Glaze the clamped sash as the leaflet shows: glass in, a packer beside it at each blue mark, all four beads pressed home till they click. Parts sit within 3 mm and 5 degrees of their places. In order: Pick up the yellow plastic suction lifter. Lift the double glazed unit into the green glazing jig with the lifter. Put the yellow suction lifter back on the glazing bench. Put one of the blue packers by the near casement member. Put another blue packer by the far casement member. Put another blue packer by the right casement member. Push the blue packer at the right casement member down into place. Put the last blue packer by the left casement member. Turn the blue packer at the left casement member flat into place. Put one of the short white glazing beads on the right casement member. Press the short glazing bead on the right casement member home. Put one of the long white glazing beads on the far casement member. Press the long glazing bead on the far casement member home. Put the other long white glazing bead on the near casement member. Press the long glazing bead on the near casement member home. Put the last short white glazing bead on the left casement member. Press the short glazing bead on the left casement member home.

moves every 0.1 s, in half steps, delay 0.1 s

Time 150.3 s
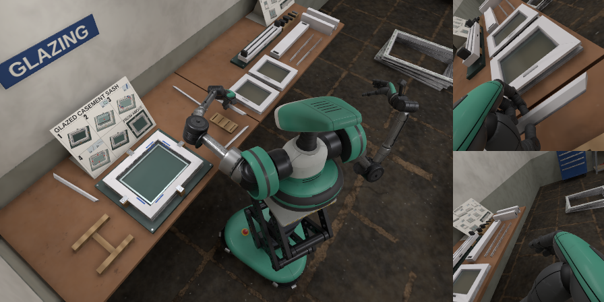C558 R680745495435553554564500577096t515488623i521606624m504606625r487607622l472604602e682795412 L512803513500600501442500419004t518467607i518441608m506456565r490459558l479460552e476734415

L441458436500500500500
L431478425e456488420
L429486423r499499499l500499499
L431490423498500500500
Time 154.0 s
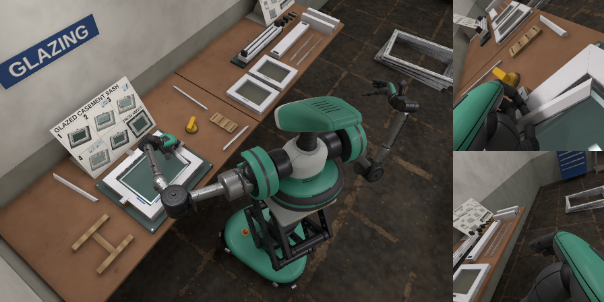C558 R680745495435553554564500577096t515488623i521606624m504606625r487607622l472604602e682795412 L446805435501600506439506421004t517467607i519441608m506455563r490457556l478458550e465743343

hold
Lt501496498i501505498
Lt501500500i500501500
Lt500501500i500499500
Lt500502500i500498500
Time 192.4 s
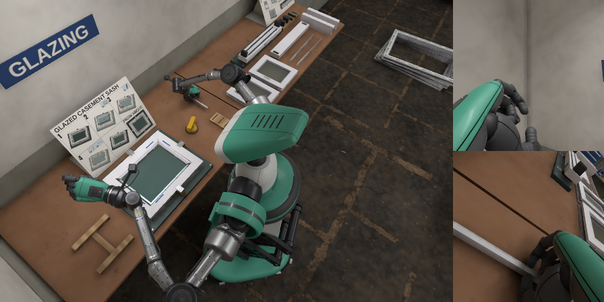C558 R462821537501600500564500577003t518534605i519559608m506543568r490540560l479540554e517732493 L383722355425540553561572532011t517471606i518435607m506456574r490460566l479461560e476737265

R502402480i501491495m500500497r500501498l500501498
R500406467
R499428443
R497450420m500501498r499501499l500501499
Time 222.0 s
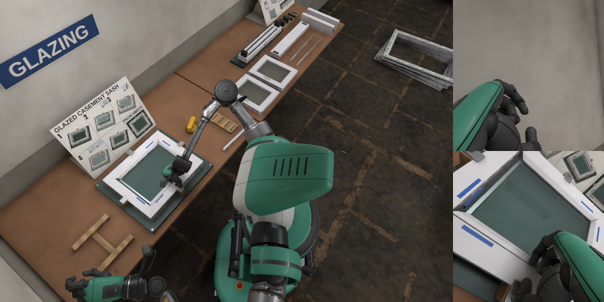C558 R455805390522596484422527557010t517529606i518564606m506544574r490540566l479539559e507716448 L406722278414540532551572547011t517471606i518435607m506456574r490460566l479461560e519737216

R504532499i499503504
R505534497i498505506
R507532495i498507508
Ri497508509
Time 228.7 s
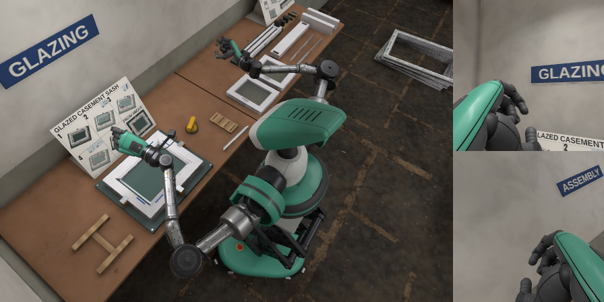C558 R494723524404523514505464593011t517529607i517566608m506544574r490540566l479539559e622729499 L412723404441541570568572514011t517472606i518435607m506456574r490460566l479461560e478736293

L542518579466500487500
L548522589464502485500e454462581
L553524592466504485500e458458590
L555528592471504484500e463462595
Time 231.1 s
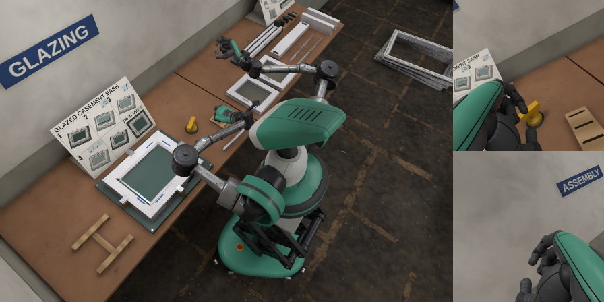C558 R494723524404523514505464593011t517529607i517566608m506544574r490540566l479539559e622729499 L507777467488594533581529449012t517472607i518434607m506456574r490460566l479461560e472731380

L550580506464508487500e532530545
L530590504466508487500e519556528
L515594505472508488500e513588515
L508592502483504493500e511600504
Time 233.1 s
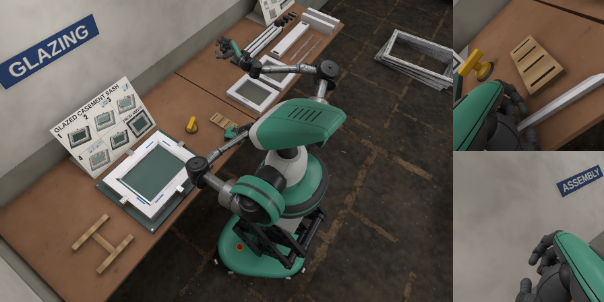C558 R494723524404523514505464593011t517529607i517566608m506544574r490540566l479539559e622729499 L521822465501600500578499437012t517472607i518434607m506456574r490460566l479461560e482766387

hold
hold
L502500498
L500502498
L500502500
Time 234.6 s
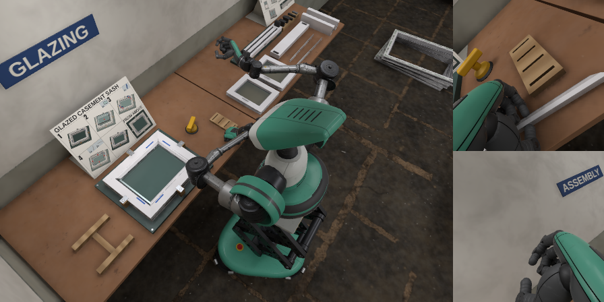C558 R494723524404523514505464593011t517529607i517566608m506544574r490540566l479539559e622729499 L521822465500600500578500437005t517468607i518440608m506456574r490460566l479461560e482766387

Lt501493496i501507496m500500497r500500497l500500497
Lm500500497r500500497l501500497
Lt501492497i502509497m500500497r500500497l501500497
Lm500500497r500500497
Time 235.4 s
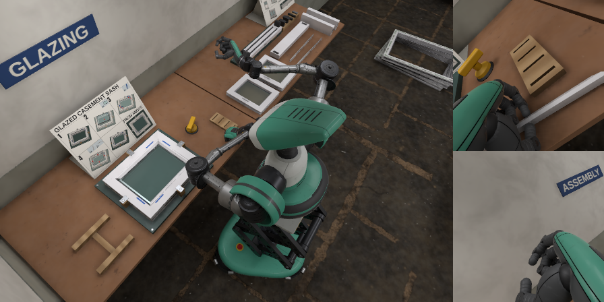C558 R494723524404523514505464593011t517529607i517566608m506544574r490540566l479539559e622729499 L521821465501600500578500437003t518467606i519441608m507456567r490460559l479461554e482766387

L489412492e482458499
L475404483500506500500e471456482
L459416472500514500500m500499498r499499499l500499499e457460459
L437440459500522500500
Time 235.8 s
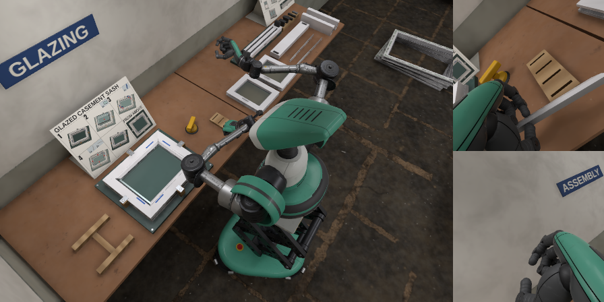C558 R494723524404523514505464593011t517529607i517566608m506544574r490540566l479539559e622729499 L516801462500600501575500434003t518466606i519441608m507456564r490459557l479459552e475756383

L421466448500528500500
L411482442500532500500r500498499l500499499
L410488440500534502500e453482375
L412490440498534502500
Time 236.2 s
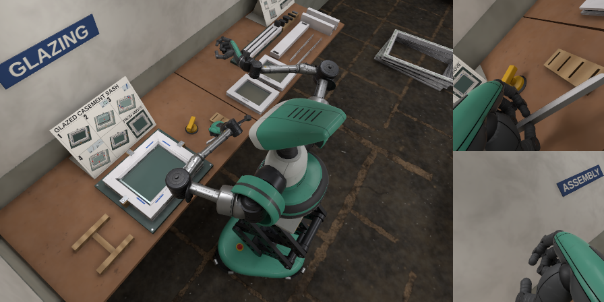C558 R494723524404523514505464593011t517529607i517566608m506544574r490540566l479539559e622729499 L498796450500600501558500419004t518466606i519441608m507455563r490457556l478458551e463753360

L412488440498534500500
L412490440500534500500
L412494440500534500500
L412494440498534500500e509484400
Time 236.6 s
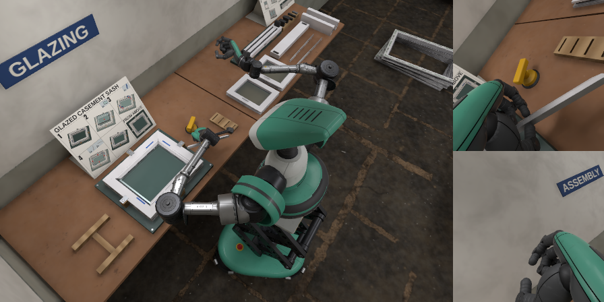C558 R494723524404523514505464593011t517529607i517566608m506544574r490540566l479539559e622729499 L482794439500600500539500408004t518466606i519441608m507455563r490457556l478458551e461751340

L411496442498534500500e514482409
L411496442500534500500e517486422
L412498440500534498500
L412500440500534498500
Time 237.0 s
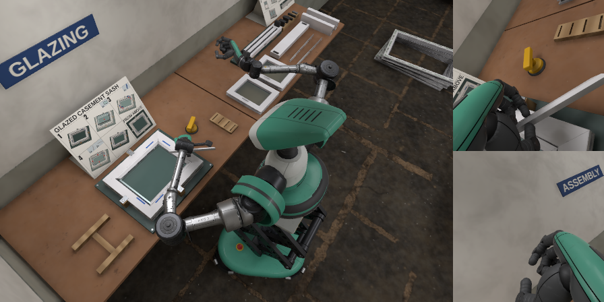C558 R494723524404523514505464593011t517529607i517566608m506544574r490540566l479539559e622729499 L464793427500600500516500401004t518466606i519441608m507455563r490457556l478458551e463748321

L412504440498534500500
L414504440500534500500
L414506440500536500500
L413508442500536500500
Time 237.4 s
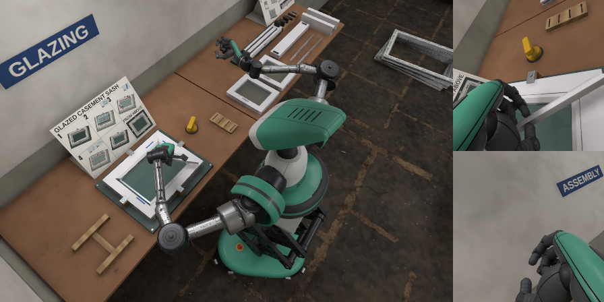C558 R494723524404523514505464593011t517529607i517566608m506544574r490540566l479539559e622729499 L445794415500600500492500400004t518466606i519441608m507455563r490457556l478458551e466748312

L413510442500534500500t501493497i502510494
L413510442500534500500e491502523
L413510442500534500500e487500534
L411510442500534500500e482500550
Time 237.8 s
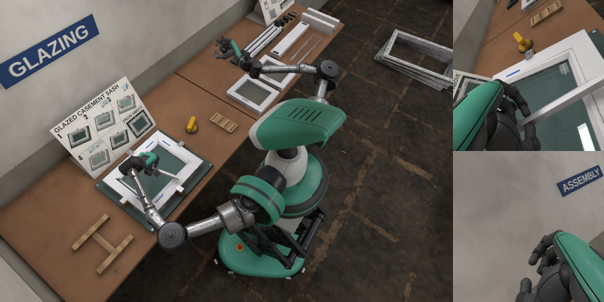C558 R494723524404523514505464593011t517529607i517566608m506544574r490540566l479539559e622729499 L426796402500600500468500405004t518467606i519441608m507455563r490457556l478458551e465750314

L413512442498534500500
L422512450498530502500
L437514459500524502500
L457518471500516502500
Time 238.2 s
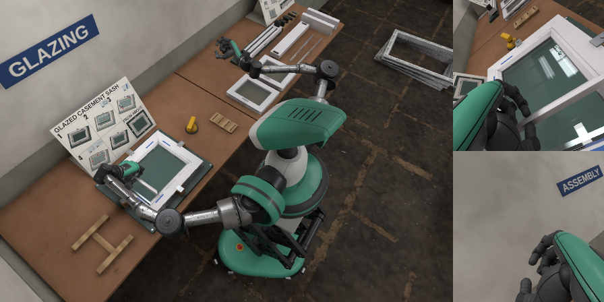C558 R494723524404523514505464593011t517529607i517566608m506544574r490540566l479539559e622729499 L407799390501600500446500416004t518467606i520441608m507455563r490457556l478458551e461750330

L475520483498508502500
L487514491
hold
hold
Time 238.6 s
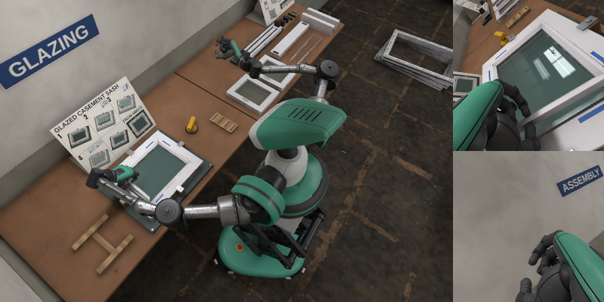C558 R494723524404523514505464593011t517529607i517566608m506544574r490540566l479539559e622729499 L404802388500600499443500418004t518467606i520441608m507455563r490457556l478458551e461750335

hold
L496504491500496508500
L493508482501492515500
L498510481
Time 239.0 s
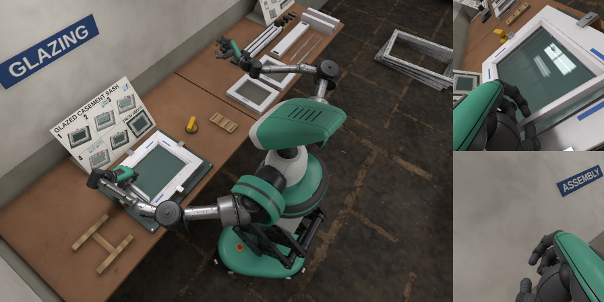C558 R494723524404523514505464593011t517529607i517566608m506544574r490540566l479539559e622729499 L403802387496600499445497417004t518467606i520441608m507455563r490457556l478458551e461750333

L502510488501498504500
L503510493
L503506494
L503502494
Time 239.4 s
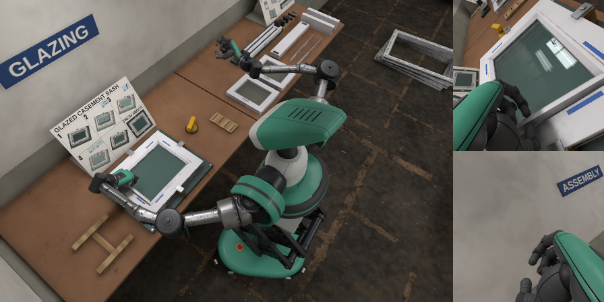C558 R494723524404523514505464593011t517529607i517566608m506544574r490540566l479539559e622729499 L403805384493600500446496416003t518467606i520441608m507455563r490457556l478458551e462752327

L505500495
hold
hold
L503500496505500497500
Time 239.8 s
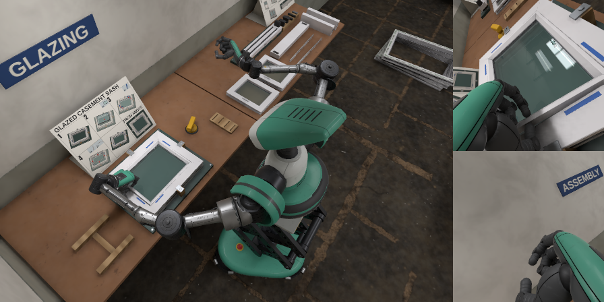C558 R494723524404523514505464593011t517529607i517566608m506544574r490540566l479539559e622729499 L403805384493600500446496416003t518467606i520441608m507455563r490457556l478458551e462752326

L503498494511500494500
L503498494512500492500
L501496494510502492500
hold
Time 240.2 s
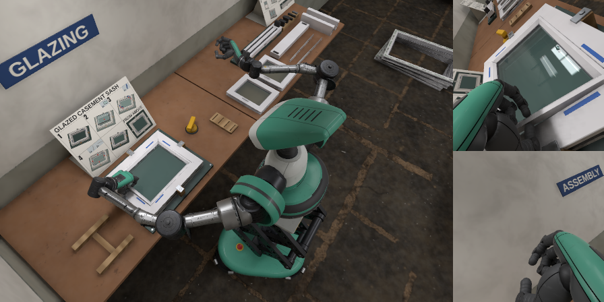C558 R494723524404523514505464593011t517529607i517566608m506544574r490540566l479539559e622729499 L404804384497600506446504416003t518467606i520441608m507455563r490457556l478458551e462753326

hold
hold
L503500496t501496499i500505497
Lt501500500i500501500
Lt500501500i500499500
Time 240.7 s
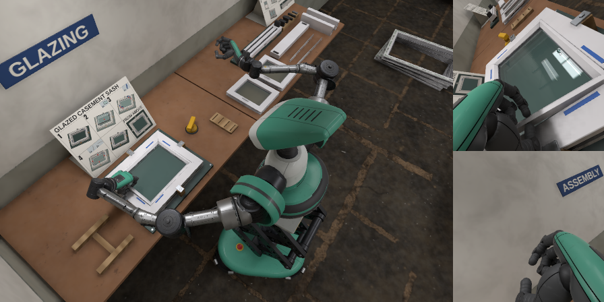C558 R494723524404523514505464593011t517529607i517566608m506544574r490540566l479539559e622729499 L404804384499600508445506416004t518467606i519441608m507455563r490457556l478458551e462753327

Lt500502500i500498500
Lt500503500i500498500
Lt500503500i500497500m500500501
Li499496500m500501505r500501502l500501501
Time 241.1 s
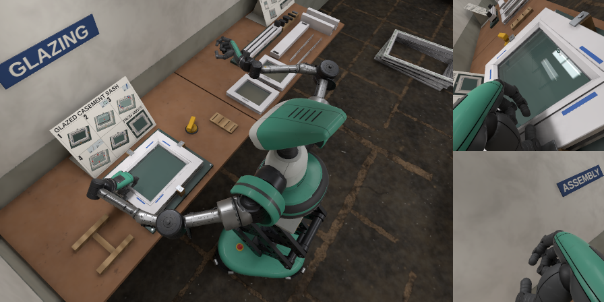C558 R494723524404523514505464593011t517529607i517566608m506544574r490540566l479539559e622729499 L404804383499600508446506416007t518469606i519439608m507455563r490457556l478458551e462753326

Lm500502507r500502506l501502505
Li499498499m500501507r500501504l501503505
Lm500500506r500503504l501502505
Lr500502504l500500503
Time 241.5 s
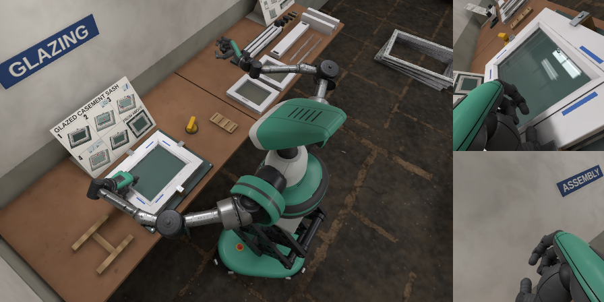C558 R494723524404523514505464593011t517529607i517566608m506544574r490540566l479539559e622729499 L404804383499600508445506416010t518471606i518435608m507457570r490459560l479460555e462753326

Ll500499503
L500498500496500501500m500500501l500500502
L502498500487502504500r500499502
L504498501478504506500
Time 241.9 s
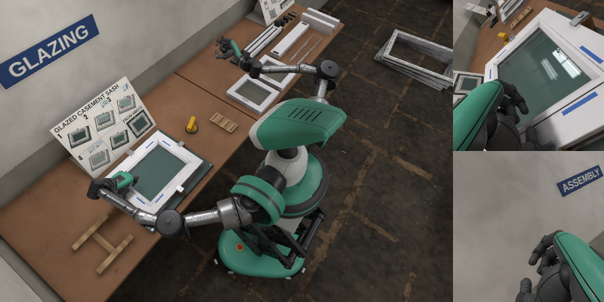C558 R494723524404523514505464593011t517529607i517566608m506544574r490540566l479539559e622729499 L404804383498600507446505416010t518471606i518435608m507457573r490461564l478460559e462753327

L504496501476504508500l501500501
L504496499476504510500
L507498495473502515500e500480488
L508498491474500517500
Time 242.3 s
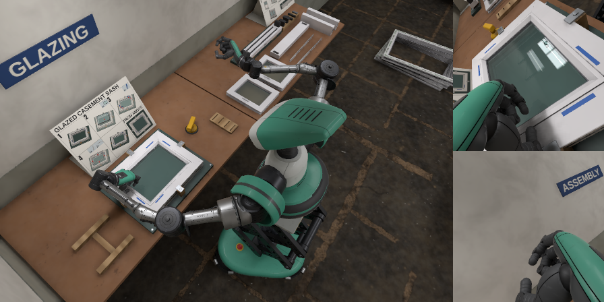C558 R494723524404523514505464593011t517529607i517566608m506544574r490540566l479539559e622729499 L404804383493599491443489418010t518471606i518435608m507457574r490460566l479461560e462751328

L504500489481500513500
L502502488491500506500
L500502488
L502502490
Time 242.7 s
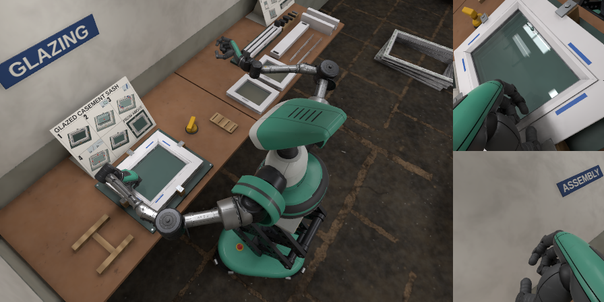C558 R494723524404523514505464593011t517529607i517566608m506544574r490540566l479539559e622729499 L405804380484596477445472421010t518471606i518435608m507457574r490460566l479461560e462748325

L502502490
L503502493
hold
Li499500500
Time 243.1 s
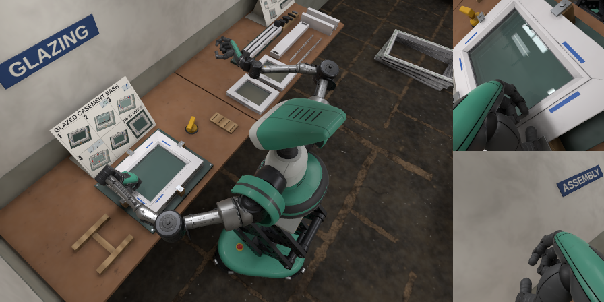C558 R494723524404523514505464593011t517529607i517566608m506544574r490540566l479539559e622729499 L405805378484596477445472421010t518471606i518435607m507457574r490460566l479461560e462748323

hold
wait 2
L498494498i500500501
L496488497
L493486493
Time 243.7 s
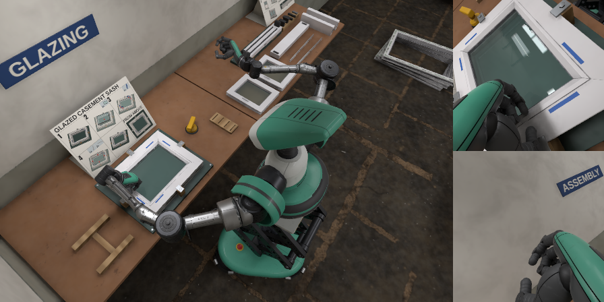C558 R494723524404523514505464593011t517529607i517566608m506544574r490540566l479539559e622729499 L405804378484596477445472421010t518471606i517435608m507457574r490460566l479461560e462748323

L490490490
L492502490i500500499
L496512497
L500518500
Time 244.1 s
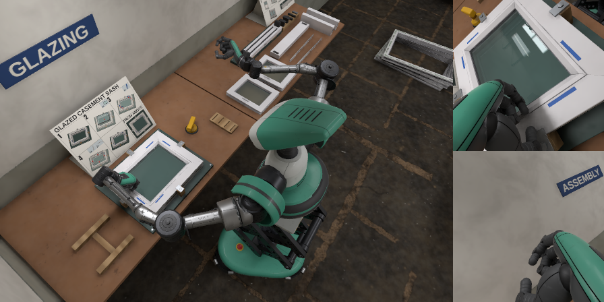C558 R494723524404523514505464593011t517529607i517566608m506544574r490540566l479539559e622729499 L404803376484596477445472421010t518471606i518435608m507457574r490460566l479461560e462748323

L500522500
L498526498i499498502
L497530495i499496504
L497528493i498494506
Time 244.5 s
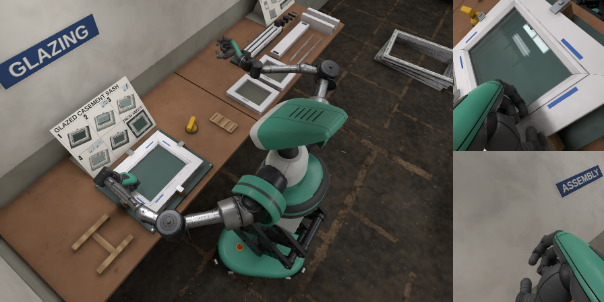C558 R495723524404523514505464593011t517529607i517566608m506544574r490540566l479539559e622729499 L404805377484596478445473421008t518471606i519439603m507457574r490460566l479461560e462749324

Li498492508
Li497490509
Li497489510
Li497487511
L496528491i497486511
